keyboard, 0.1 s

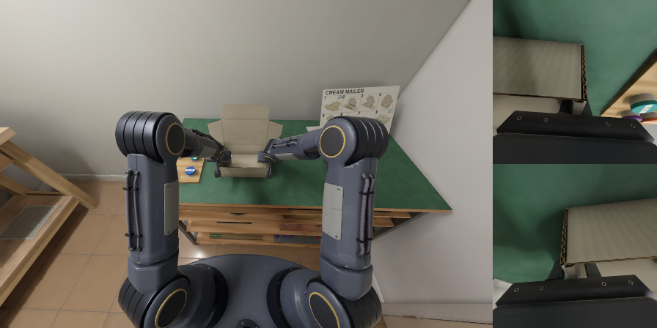R 109 628 551, 3 86 51, -100 0 4, 32. L -122 629 557, 2 86 51, -100 0 3, 9. Base. Camera 655, 0 76 65, 100 0 0

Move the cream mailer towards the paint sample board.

R> r1 L> x9
